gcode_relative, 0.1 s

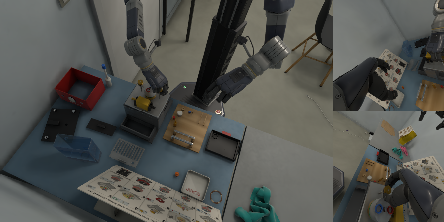R 472 14 222, 0 0 -100, -3 100 0, 19, tips 15 31 124, 23 65 125, 6 66 125, -10 41 56, -22 42 51. L 457 270 414, 25 -9 -97, -91 33 -26, 64, tips 15 -7 125, 24 -86 126, 7 -86 126, -10 -41 66, -21 -39 59. Base. Camera 898 404 1068, -38 -30 -88, -67 74 4

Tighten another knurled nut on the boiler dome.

T1 G91 G1 X0.4 Y0.4 Z-0.1 A-0.1 B0.0 C-9.3 S4.3
T1 M100 (ring) 0.0 1.2 -0.3
